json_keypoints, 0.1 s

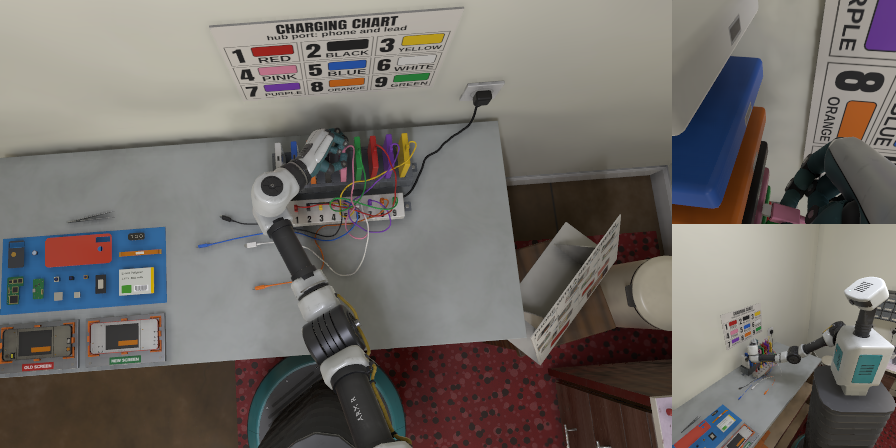R 545 -530 999, -46 -70 -55, 74 -64 19, 0, tips 14 36 105, 19 56 108, 7 45 62, -10 43 56, -22 42 51. Base. Camera 283 -297 2091, 14 -10 -99, -63 -78 -1
{"arm": {"points": [600.0, -446.6, 1064.7, 537.3, -523.8, 996.7, 552.1, -536.6, 1000.6], "thumb": [14.0, 36.2, 105.3], "index": [18.7, 55.7, 108.0], "middle": [6.7, 44.7, 62.3], "ring": [-10.1, 42.6, 55.8], "little": [-22.0, 42.2, 50.8]}, "base": [0.0, 0.0, 0.000]}

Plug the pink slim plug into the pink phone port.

{"arm": {"points": [595.2, -454.7, 1073.4, 536.6, -525.4, 995.4, 551.2, -538.6, 999.0], "thumb": [20.8, 58.8, 90.6], "index": [23.6, 33.9, 91.1], "middle": [6.7, 44.7, 62.2], "ring": [-10.5, 42.1, 56.4], "little": [-21.6, 42.2, 50.7]}, "base": [0.2, 0.2, 0.000]}
